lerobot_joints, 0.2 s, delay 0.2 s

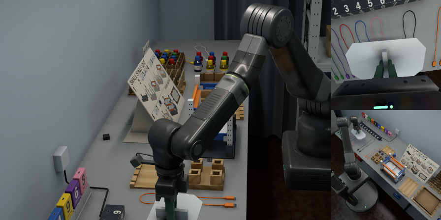R joints -53 53 65 0 61 58, 477 449 167, 0 0 -100, -8 -100 0, 11. Torso joints 526. Base. Camera 283 1454 936, 17 -89 -42, -98 -17 -5
{"j1.pos": -53.2, "j2.pos": 52.8, "j3.pos": 65.4, "j4.pos": 0.0, "j5.pos": 61.4, "j6.pos": 57.9, "grip.pos": 10, "t1.pos": 526.1, "forward.pos": 0.0, "left.pos": 0.0, "turn_left.pos": 0.0}

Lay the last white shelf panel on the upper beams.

{"j1.pos": -46.1, "j2.pos": 41.6, "j3.pos": 81.9, "j4.pos": -0.3, "j5.pos": 56.5, "j6.pos": 50.0, "grip.pos": 0, "t1.pos": 526.1, "forward.pos": 0.0, "left.pos": 0.0, "turn_left.pos": 0.0}
